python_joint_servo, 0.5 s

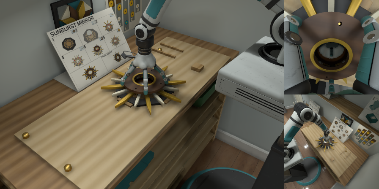R joints -11 50 103 0 27 126, 563 102 58, 0 0 -100, -42 -91 0, 158, tips 0 -107 135, 102 -33 135, 62 85 136, -62 85 136, -101 -33 136. Torso joints 788. Base. Camera -102 817 743, 54 -57 -62, -72 -69 1
arm.servo_j([-0.199, 0.868, 1.804, 0.000, 0.470, 2.208])
arm.gripper.move(0.158)
arm.move_thumb(0.000, -0.107, 0.135)
arm.move_index(0.102, -0.033, 0.135)
arm.move_middle(0.062, 0.085, 0.136)
arm.move_ring(-0.062, 0.085, 0.136)
arm.move_little(-0.101, -0.033, 0.136)
torso.move(0.788)
base.move(0.000, 0.000, 0.000)

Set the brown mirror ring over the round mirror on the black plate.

arm.servo_j([-0.199, 0.883, 1.798, 0.001, 0.462, 2.207])
arm.move_thumb(0.000, -0.094, 0.142)
arm.move_index(0.079, -0.027, 0.146)
arm.move_middle(0.051, 0.070, 0.145)
arm.move_ring(-0.051, 0.069, 0.145)
arm.move_little(-0.079, -0.027, 0.146)
